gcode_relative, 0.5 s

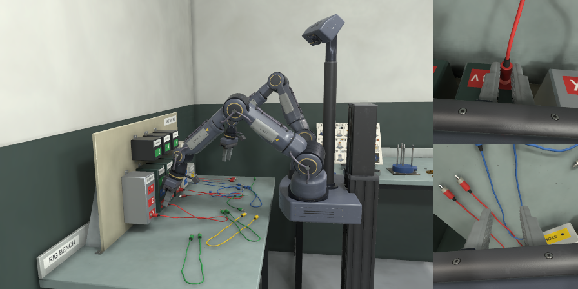R 482 -365 162, 19 -9 -98, 42 91 0, 34. L 650 179 77, 36 0 -93, 1 100 0, 14. Base. Camera 142 1599 574, 19 -97 -16, -98 -19 -2

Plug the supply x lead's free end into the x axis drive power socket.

T2 G91 G1 X0.0 Y0.0 Z0.0 A0.0 B0.0 C0.0 S0.0
